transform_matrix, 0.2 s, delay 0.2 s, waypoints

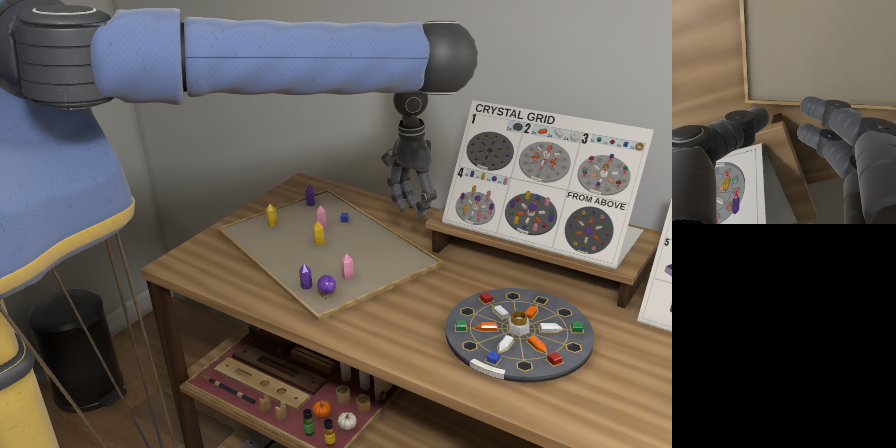R 826 -266 149, -1 -1 -100, 26 97 -1, 30, tips 0 -27 176, 15 26 178, -15 25 178. Base. Camera -411 -1238 981, 62 62 -48, 68 -73 -7
matrix: -0.966 0.259 -0.006 0.826 0.259 0.966 -0.011 -0.266 0.003 -0.012 -1.000 0.149; gripper: 0.030; thumb: 0.000 -0.027 0.176; index: 0.015 0.026 0.178; middle: -0.015 0.025 0.178
base: 0.000 0.000 0.000

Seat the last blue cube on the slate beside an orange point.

matrix: -1.000 0.027 -0.005 0.837 0.027 1.000 -0.006 -0.160 0.005 -0.007 -1.000 0.139; thumb: 0.000 -0.025 0.176; middle: -0.015 0.026 0.178
base: 0.000 0.001 0.000
